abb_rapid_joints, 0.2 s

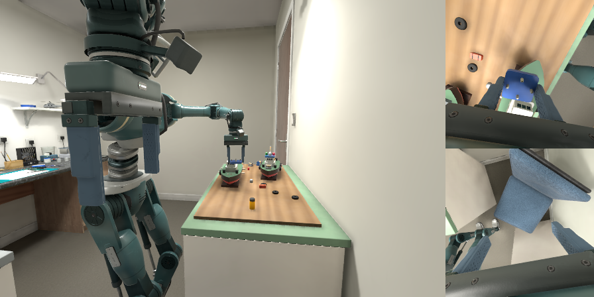R joints 138 15 122 86 32 62 109, 356 -579 264, 0 0 -100, 0 -100 0, 110. L joints 91 39 -97 106 -91 83 -18, 443 144 149, 1 -1 -100, -100 -9 -1, 54. Torso joints 462. Base. Camera 502 -806 330, -13 98 -13, 99 13 0
T_ROB_R: MoveAbsJ [138.1,15.1,122.4,86.3,31.6,61.7,109.3], vmax, fine, tool0;
T_ROB_R: g_MoveTo 110.0;
T_ROB_L: MoveAbsJ [91.1,39.5,-96.8,105.6,-91.1,83.3,-18.4], vmax, fine, tool0;
T_ROB_L: g_MoveTo 54.0;
Set_torso [462.1];
Set_base [0.0,0.0,0.0];

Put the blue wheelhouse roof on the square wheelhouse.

T_ROB_R: MoveAbsJ [138.1,15.1,122.4,86.3,31.6,61.6,109.3], vmax, fine, tool0;
T_ROB_L: MoveAbsJ [92.8,48.3,-96.1,111.2,-89.8,85.7,-25.8], vmax, fine, tool0;
T_ROB_L: g_MoveTo 44.4;
